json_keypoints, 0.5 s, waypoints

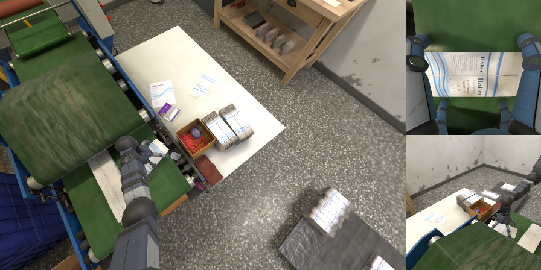R 303 357 825, 0 0 -100, -51 86 0, 150, tips 0 -98 139, 99 0 139, 1 99 139, -97 0 139. Base. Camera 251 22 1636, 33 14 -93, 39 -92 0
{"arm": {"points": [302.7, 356.4, 944.7, 346.3, 283.7, 824.5, 259.4, 430.0, 824.9], "thumb": [0.0, -98.5, 138.7], "index": [99.3, -0.4, 138.5], "middle": [0.5, 98.6, 139.0], "ring": [-97.4, -0.2, 139.4]}, "base": [0.0, 0.0, 0.000]}

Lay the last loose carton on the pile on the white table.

{"arm": {"points": [292.6, 339.2, 943.3, 321.5, 259.5, 823.1, 262.8, 419.1, 823.5], "thumb": [0.0, -98.0, 139.0], "index": [96.2, 0.6, 140.0], "middle": [0.0, 98.4, 139.1], "ring": [-97.6, -0.1, 139.3]}, "base": [0.1, 0.0, 0.000]}
